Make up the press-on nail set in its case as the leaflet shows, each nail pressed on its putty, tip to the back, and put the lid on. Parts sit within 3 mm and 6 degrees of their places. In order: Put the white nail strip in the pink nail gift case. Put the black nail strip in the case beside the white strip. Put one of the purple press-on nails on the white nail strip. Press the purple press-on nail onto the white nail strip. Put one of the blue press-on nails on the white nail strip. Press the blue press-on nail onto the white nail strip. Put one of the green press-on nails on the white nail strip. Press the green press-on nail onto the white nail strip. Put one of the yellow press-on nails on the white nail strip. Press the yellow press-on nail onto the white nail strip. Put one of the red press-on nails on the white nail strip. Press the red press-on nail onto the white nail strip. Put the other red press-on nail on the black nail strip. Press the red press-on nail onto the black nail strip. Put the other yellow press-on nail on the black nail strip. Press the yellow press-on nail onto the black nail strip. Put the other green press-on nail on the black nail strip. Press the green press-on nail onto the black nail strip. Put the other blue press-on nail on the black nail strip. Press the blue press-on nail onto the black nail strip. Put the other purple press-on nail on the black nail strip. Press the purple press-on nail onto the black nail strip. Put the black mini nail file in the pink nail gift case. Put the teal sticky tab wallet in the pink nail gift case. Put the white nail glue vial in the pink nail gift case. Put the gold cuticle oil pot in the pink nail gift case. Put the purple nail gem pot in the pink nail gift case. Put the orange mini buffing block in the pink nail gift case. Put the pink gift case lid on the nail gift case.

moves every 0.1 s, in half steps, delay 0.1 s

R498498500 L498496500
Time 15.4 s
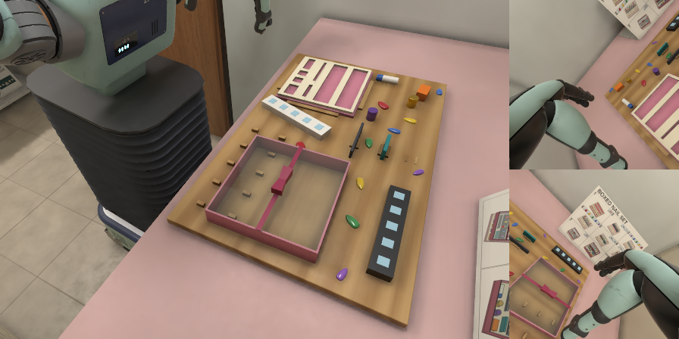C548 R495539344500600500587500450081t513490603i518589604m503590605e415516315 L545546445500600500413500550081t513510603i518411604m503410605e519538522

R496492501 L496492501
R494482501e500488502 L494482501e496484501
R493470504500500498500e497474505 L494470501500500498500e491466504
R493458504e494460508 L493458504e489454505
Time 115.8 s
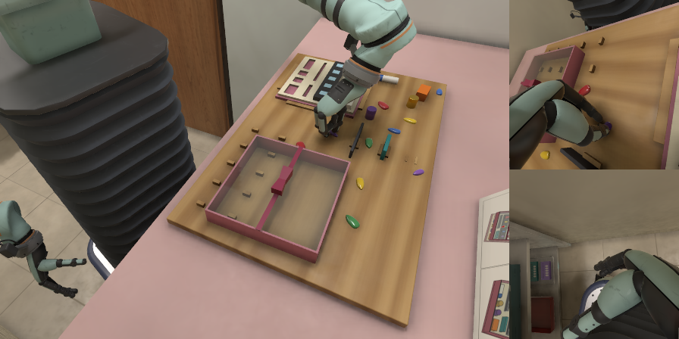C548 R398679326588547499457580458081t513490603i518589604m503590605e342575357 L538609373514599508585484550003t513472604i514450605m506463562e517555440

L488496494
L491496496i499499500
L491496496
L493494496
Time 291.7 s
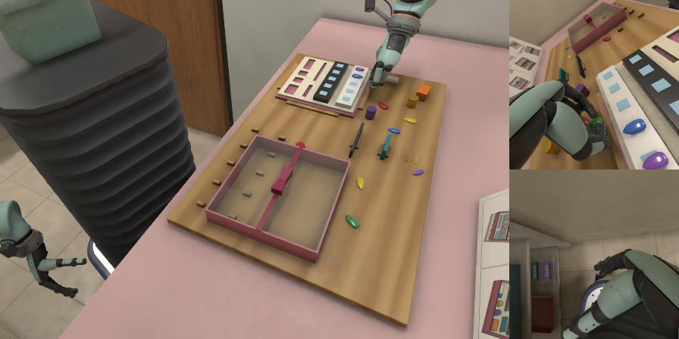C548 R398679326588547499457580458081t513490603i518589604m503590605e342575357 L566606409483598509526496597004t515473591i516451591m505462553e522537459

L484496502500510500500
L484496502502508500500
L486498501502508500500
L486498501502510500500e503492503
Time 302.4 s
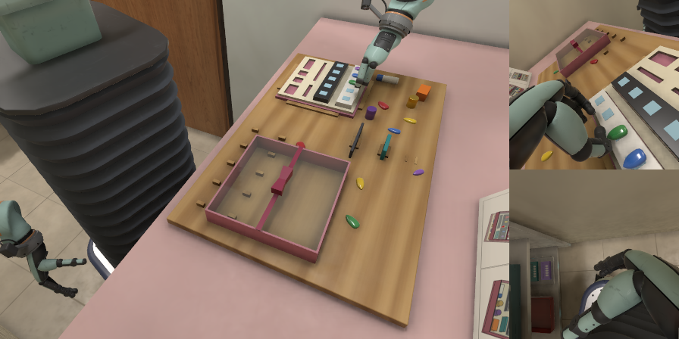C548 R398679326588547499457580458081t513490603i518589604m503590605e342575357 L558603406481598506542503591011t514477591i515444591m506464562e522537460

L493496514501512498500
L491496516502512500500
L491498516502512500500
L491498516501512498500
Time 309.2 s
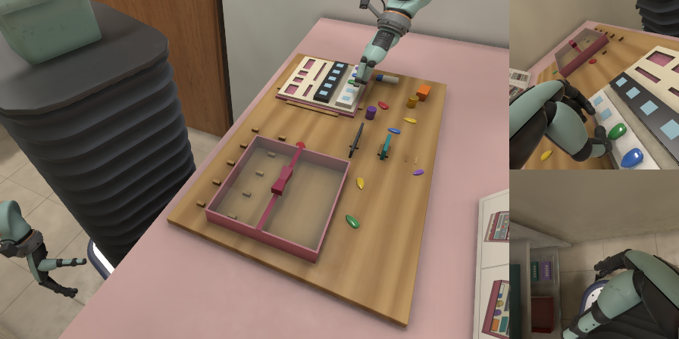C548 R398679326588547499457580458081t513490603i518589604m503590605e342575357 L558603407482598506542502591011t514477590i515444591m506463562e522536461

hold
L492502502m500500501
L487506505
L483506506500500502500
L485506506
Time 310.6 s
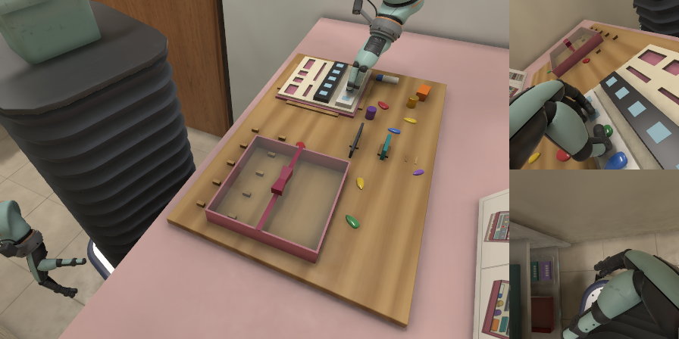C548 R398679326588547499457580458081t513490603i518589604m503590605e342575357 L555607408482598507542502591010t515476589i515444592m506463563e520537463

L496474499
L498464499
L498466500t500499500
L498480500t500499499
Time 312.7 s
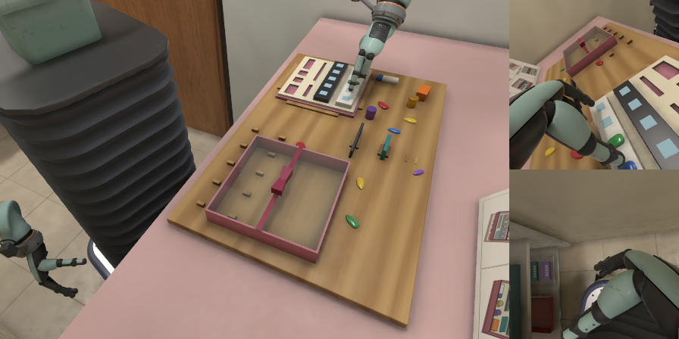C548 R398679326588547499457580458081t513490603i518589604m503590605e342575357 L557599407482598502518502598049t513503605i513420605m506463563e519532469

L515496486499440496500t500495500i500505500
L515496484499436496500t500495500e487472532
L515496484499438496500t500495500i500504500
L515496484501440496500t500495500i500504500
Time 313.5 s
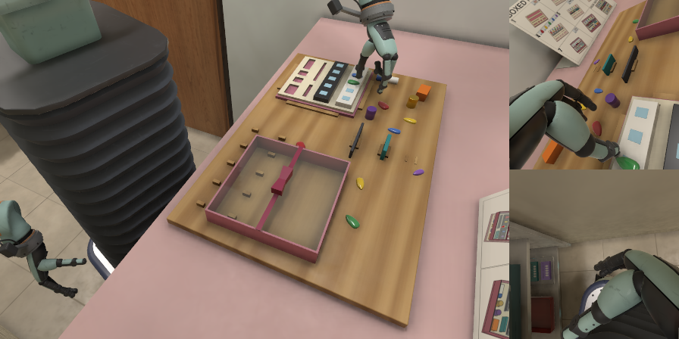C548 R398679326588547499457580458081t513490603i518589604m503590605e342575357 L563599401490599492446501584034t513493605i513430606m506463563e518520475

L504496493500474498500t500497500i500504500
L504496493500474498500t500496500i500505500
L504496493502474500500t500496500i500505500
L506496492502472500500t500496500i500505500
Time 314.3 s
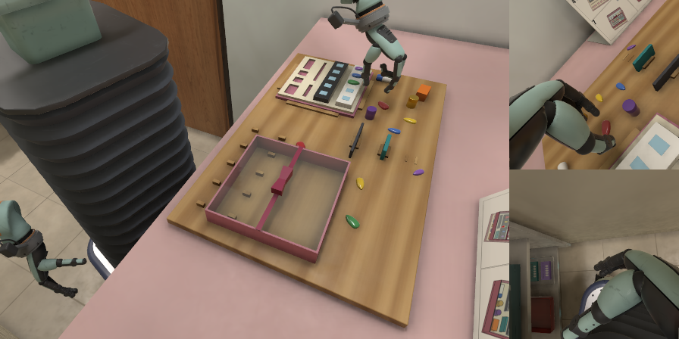C548 R398679326588547499457580458081t513490603i518589604m503590605e342575357 L567599397496599491412500547018t513484605i513443606m506463563e517527474

L515496484503444497500t500496500i500506500
L515496484503440497500t500495500i500506500
L514496482504438499500t500495500i500506500
L516498482506436501500t499495500i500505500
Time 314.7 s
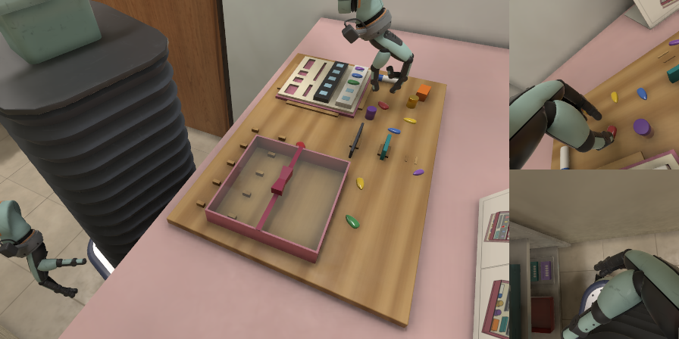C548 R398679326588547499457580458081t513490603i518589604m503590605e342575357 L570599395500600491400501509010t513479605i513449606m506463563e518537467

L516498482506434501500t499495500
L514498482506436501500t500495500
L514496480504436501500t500495500e512532419
L516496480505436503500t500495500
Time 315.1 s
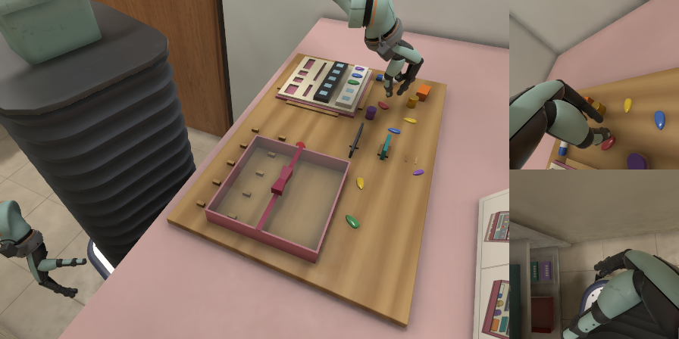C548 R398679326588547499457580458081t513490603i518589604m503590605e342575357 L575599391502600495411500455002t513473605i513452606m506463563e520546452

L516498482505436503500t500498499i500502499
L514500482505436503500t501495498i501506498m500500499
L512502483505442503500t500499500i500501500m499500500
L511506485503452503500t500496499i500504499m500500499
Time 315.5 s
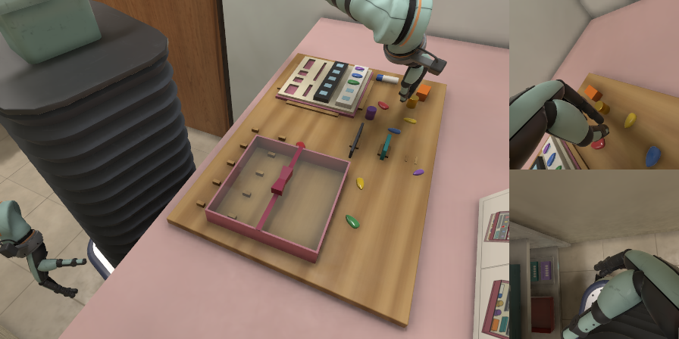C548 R398679326588547499457580458081t513490603i518589604m503590605e342575357 L578600388501600499436500423000t513469603i514456605m505463562e521550432

L506514490502466501500t500493498i501506497m500500497
L501518496500480502500t500500501i500497501m500500501
L500510498500492500500m500500501
Li499496501
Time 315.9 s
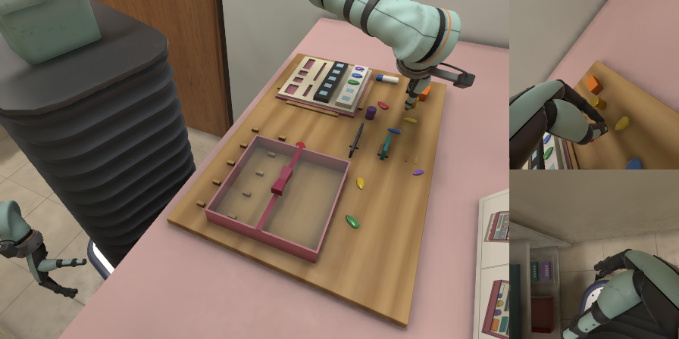C548 R398679326588547499457580458081t513490603i518589604m503590605e342575357 L580603386500600500451500413000t513468604i514454605m505463562e521550423

hold
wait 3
L499498502
hold
hold
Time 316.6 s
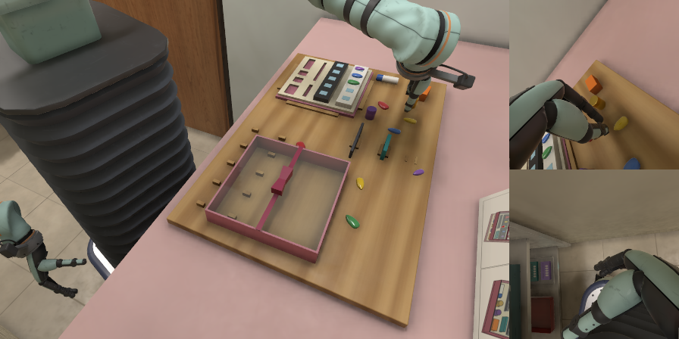C548 R398679326588547499457580458081t513490603i518589604m503590605e342575357 L580603386500600500450500413000t513469605i513453605m505463562e521550424

hold
L503502495499500502500
L510508491
L513512493498500500500
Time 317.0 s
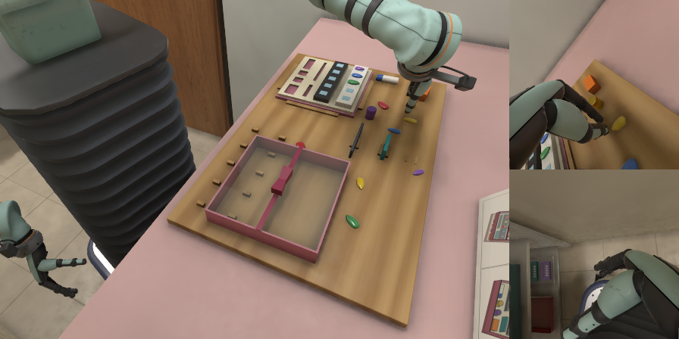C548 R398679326588547499457580458081t513490603i518589604m503590605e342575357 L581605386499600499450499413000t513469605i513453605m505463562e521549421

L509514494498500500500
L505514497
L502514500
L500510500
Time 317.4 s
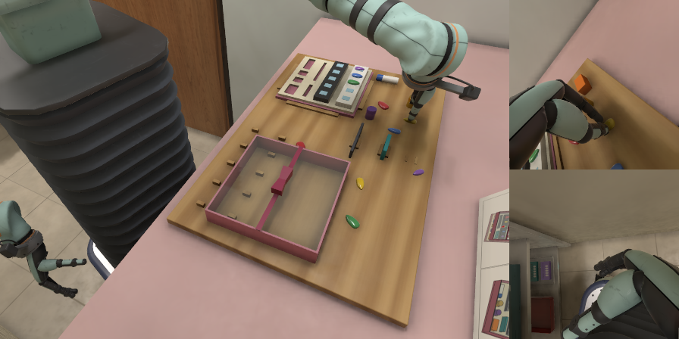C548 R398679326588547499457580458081t513490603i518589604m503590605e342575357 L583609385498600498450498413000t513469605i513453605m505463562e521549418

L498506500
L498502500
hold
hold
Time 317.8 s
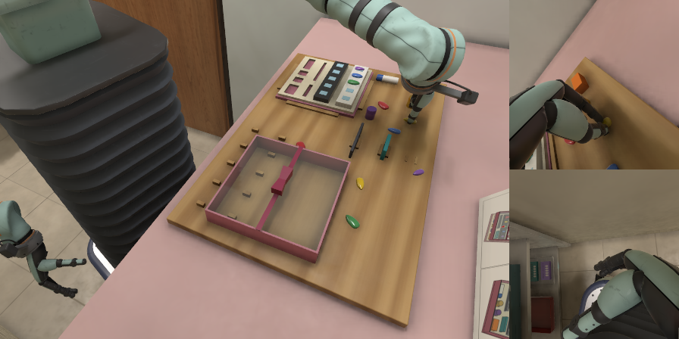C548 R398679326588547499457580458081t513490603i518589604m503590605e342575357 L583610384499600498450498413000t513469605i513453605m505463562e521549417

L498500500498506500500
L496500501498514500500
L496500501500520500500
L496500501500526500500t500500499
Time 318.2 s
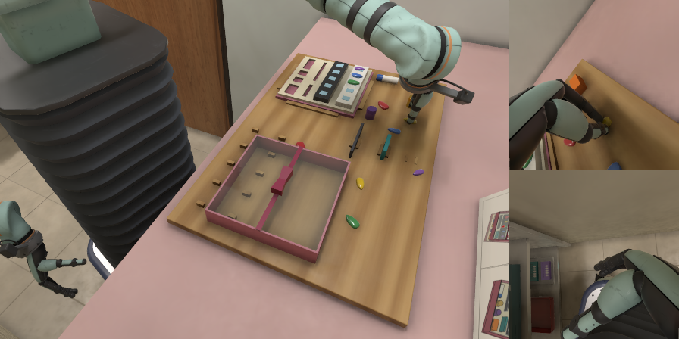C548 R398679326588547499457580458081t513490603i518589604m503590605e342575357 L582610384499600498443497418000t513469605i513452605m505463562e521550421

L496500501500530500500
L497500503500532500500e505498540
L496500501500534502500
L496500501500534502500t500498499i501503499
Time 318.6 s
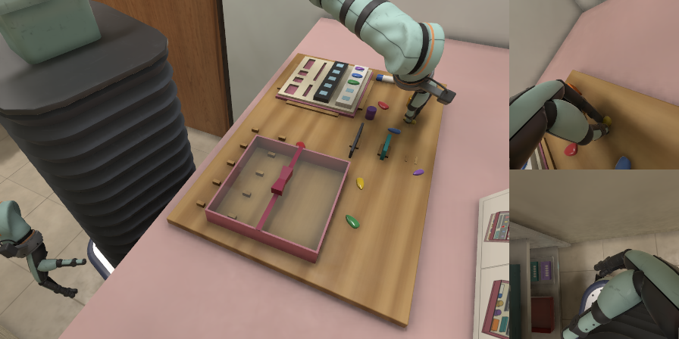C548 R398679326588547499457580458081t513490603i518589604m503590605e342575357 L582610385498600499425498434000t513469604i513452605m505463562e522549428

L496500501498534500500t500494499i501507498m500500498
L496500501498534500500i501506498m500500497
L494500501500534500500
L494500501500534500500m500500497
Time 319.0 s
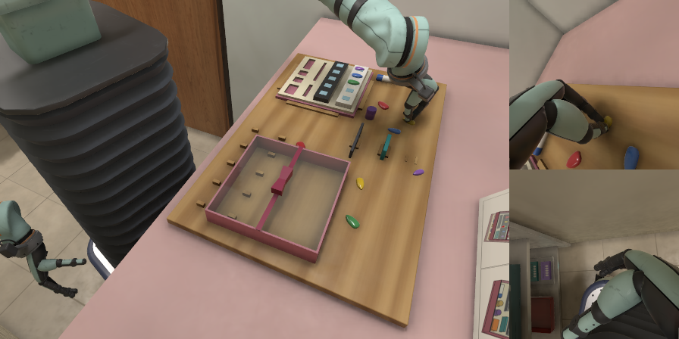C548 R398679326588547499457580458081t513490603i518589604m503590605e342575357 L582610385498600499411498455000t513467604i514455604m505463560e522549436

L497500503500534502500
L497500503500536502500m500500497
L496500501500536500500
L497500503498534500500t500498499i500503499m500500498
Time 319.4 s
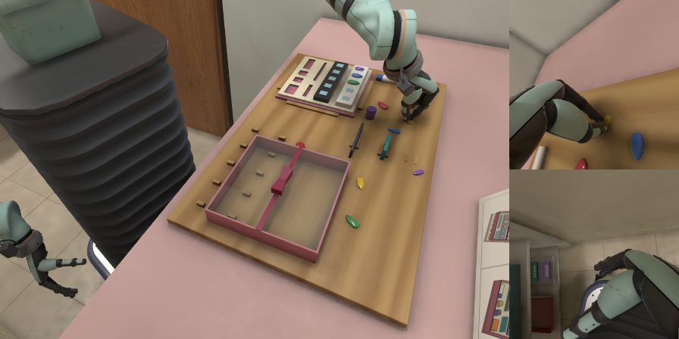C548 R398679326588547499457580458081t513490603i518589604m503590605e342575357 L581610385498600500402498483000t513466604i514455604m505463556e522547443

L497500503498534500500i500502499
L496500501500534500500t500499499
L496500501500534500500t500498499e503482524
L494500501500534502500t500497499i501503499
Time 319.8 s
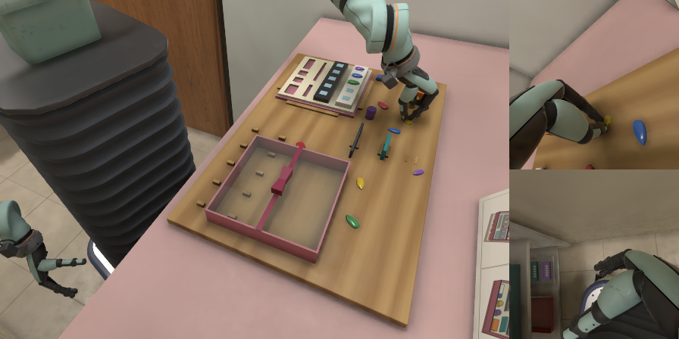C548 R398679326588547499457580458081t513490603i518589604m503590605e342575357 L581610385498600500400498505000t513467603i514455604m506463556e523544448

L494500501500534502500
L497500503500534500500
L497500503498534500500
L497500503498534500500m500500501
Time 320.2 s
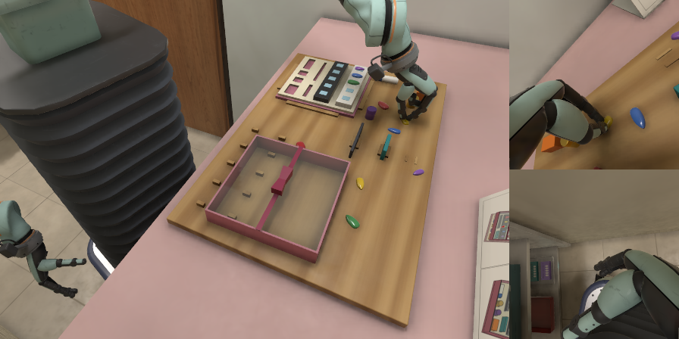C548 R398679326588547499457580458081t513490603i518589604m503590605e342575357 L580610385498600501405497530000t513467603i514455604m506463556e523540453

L497500503500534500500
L496500501500534500500
L496500501500534502500
L496500501500536502500
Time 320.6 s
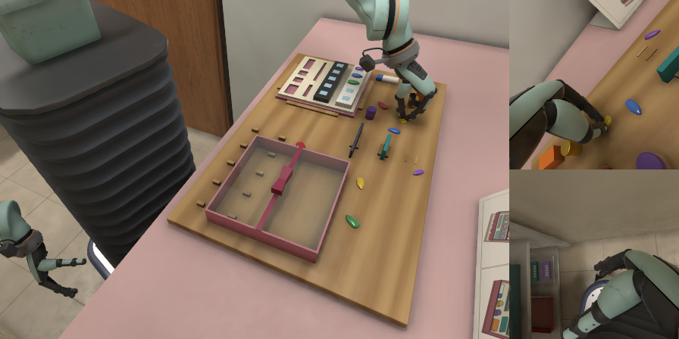C548 R398679326588547499457580458081t513490603i518589604m503590605e342575357 L579610386498600502415497553000t513467603i515455604m506463556e524537455

L496500501500536500500
L497500503500534500500
L497502503500534502500
L497500503500534502500
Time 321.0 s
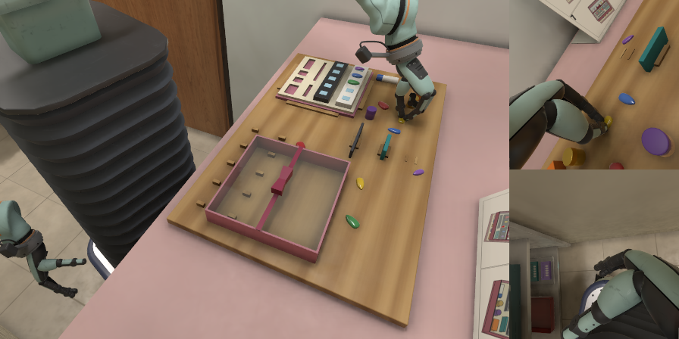C548 R398679326588547499457580458081t513490603i518589604m503590605e342575357 L579610386498600502432497573000t513467603i514455604m506463556e525534455

L497500503500534500500
L496500501500534500500
L496500501500534500500
L497502503500534500500
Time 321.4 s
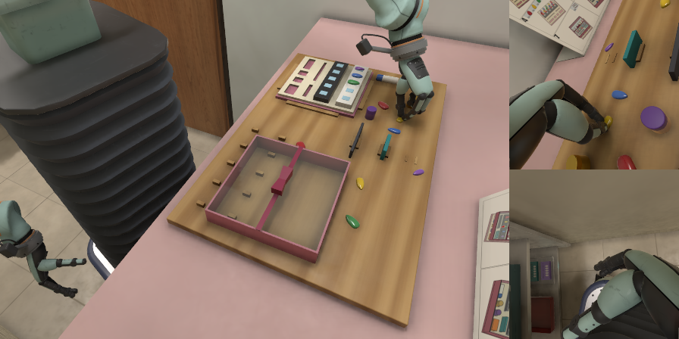C548 R398679326588547499457580458081t513490603i518589604m503590605e342575357 L579609386499600502453497588000t513467603i515456604m506463556e525534455

L496502501500534500500
L494500501500534502500
L494500501500534502500
L496500501500536500500
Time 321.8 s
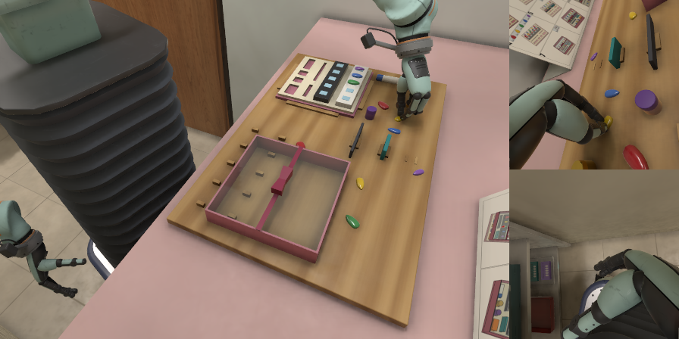C548 R398679326588547499457580458081t513490603i518589604m503590605e342575357 L578609386499600503477497597000t513466603i515456604m506463556e525538452

L496500501500536500500
L496500501500534500500
L496500501500532500500
L496500501500530500500
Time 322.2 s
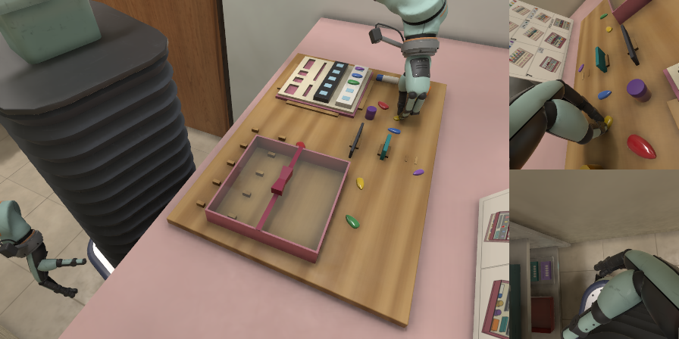C548 R398679326588547499457580458081t513490603i518589604m503590605e342575357 L578609387500600502505498600000t513466603i515456604m506463556e525540447

L496500499500524502500
L496500501500516502500
L496496501502510500500
L498490500
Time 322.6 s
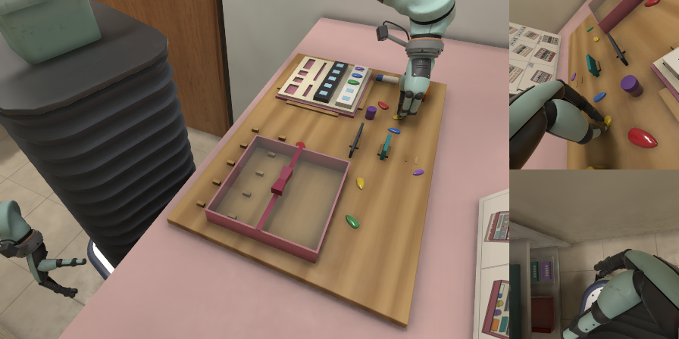C548 R398679326588547499457580458081t513490603i518589604m503590605e342575357 L578609387500600503515497599000t513466603i515456604m506463556e526541443

L502478500t500497499i500503499
L508468498t500496499i500504499
L512468497t500495498i500505498m500500499
L516474496t501494498i501506498m500500498
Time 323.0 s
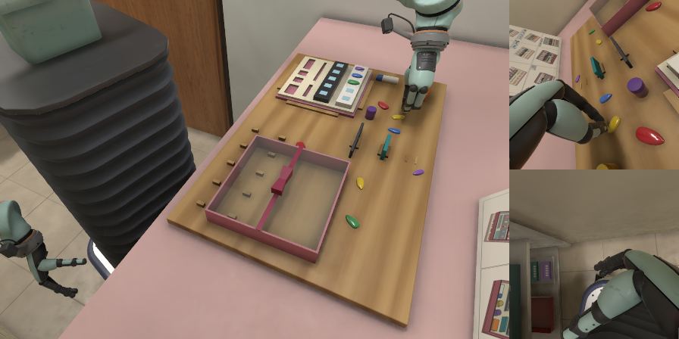C548 R398679326588547499457580458081t513490603i518589604m503590605e342575357 L580604387500600503515497599000t513465603i514457604m506463556e527538443

Lt500503501i499496501m500500506
L501494498
hold
hold
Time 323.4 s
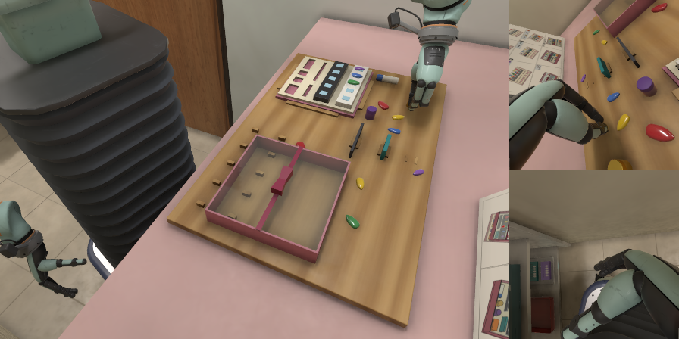C548 R398679326588547499457580458081t513490603i518589604m503590605e342575357 L581603386500600503515497599000t513468604i513453605m506463562e527537442

hold
Lt500505502i500494502
Lt500517503i499481503
Lt500529502i499469501
Lt501531499i500467497
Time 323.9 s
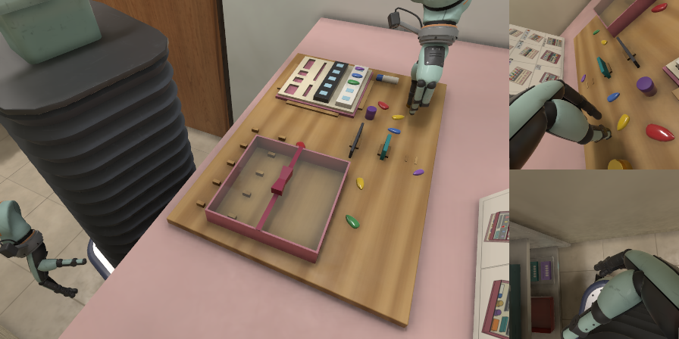C548 R398679326588547499457580458081t513490603i518589604m503590605e342575357 L581603386500600503515497599022t513483607i512434608m506463562e527537442

Lt500525497
Lt500516496i501488497
hold
Li500498499
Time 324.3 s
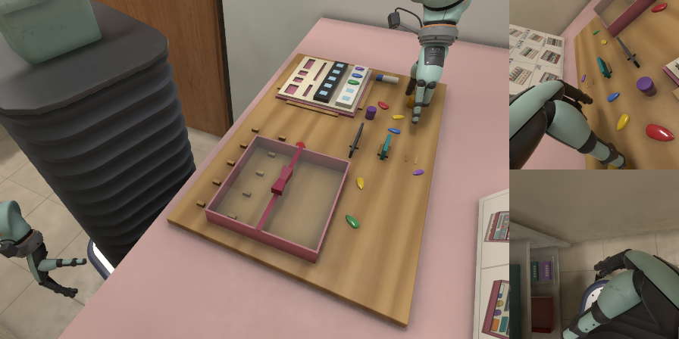C548 R398679326588547499457580458081t513490603i518589604m503590605e342575357 L581603386500600503515497599059t513509603i513412604m506463562e527537442

hold
Lt500501500
hold
L498496500499496502500t500492500i500504500
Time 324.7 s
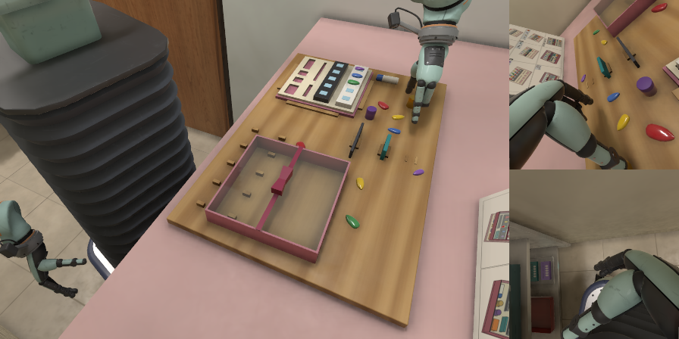C548 R398679326588547499457580458081t513490603i518589604m503590605e342575357 L581603386500600503515497599059t513510603i513415605m506463562e527537442

L497498503500486508500t500488497i500510494
L493500504500476516500t500485490i500510490
L493502506499470521500t500487487i500508488e499498506
L493506506497470521500t500489490i500507490e499500504
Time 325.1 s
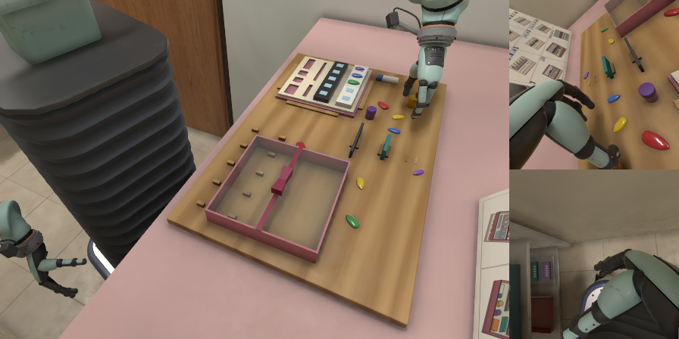C548 R398679326588547499457580458081t513490603i518589604m503590605e342575357 L580604387489599501500499600036t513494596i513428597m506463562e527538442

L493512506497476515500t500489495i500510495
L495512503498486509500t501490498i501510497
L496506501499494504500t501495499i501506499
Li501505500
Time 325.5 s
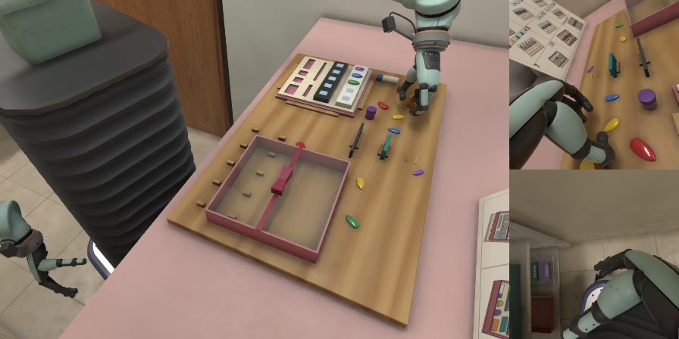C548 R398679326588547499457580458081t513490603i518589604m503590605e342575357 L579607388481598498487500599019t514482591i514439592m506463562e527539442

Li501505500
Li500504500
Lt500497500
Lt500496500
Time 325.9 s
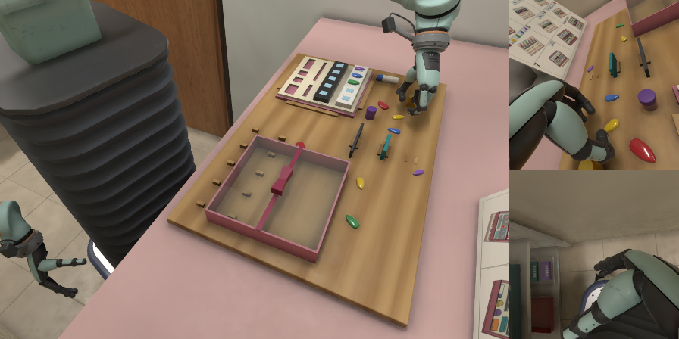C548 R398679326588547499457580458081t513490603i518589604m503590605e342575357 L579607388481598498487500599016t514482590i514443592m506463562e527539442

Lt500499500i501502499
Li500499500
Lt499500500i500501500
Lt500497499i500503499m500501499
Lt501494499i501505498m500500497
Lt501499500i500499500m500500501
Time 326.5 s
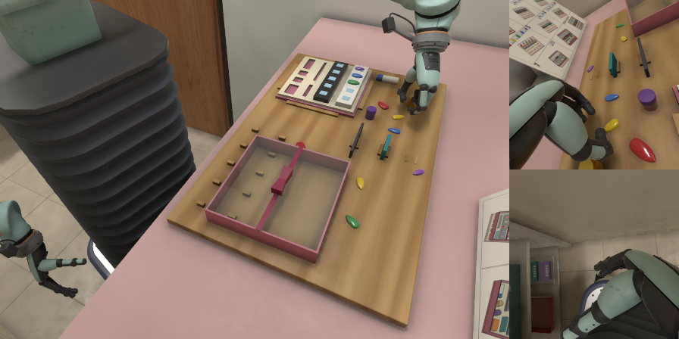C548 R398679326588547499457580458081t513490603i518589604m503590605e342575357 L579607388481598498487500599011t514478590i515446591m506463562e527539442

hold
Lt500502501m500500502
hold
hold
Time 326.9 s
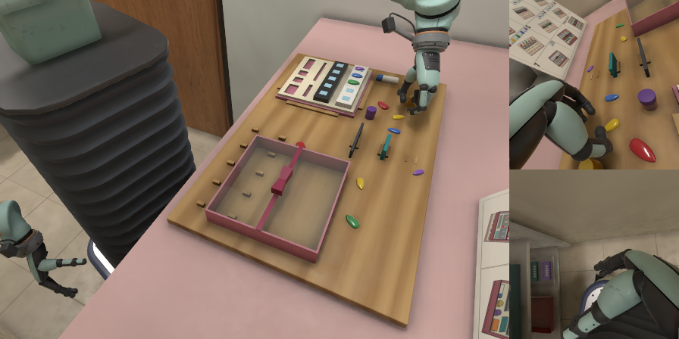C548 R398679326588547499457580458081t513490603i518589604m503590605e342575357 L579607388481598498487500599012t515478590i515444591m506463563e527539442

L489506498502498500500
L483514496
L483516496502498500500
L485518499
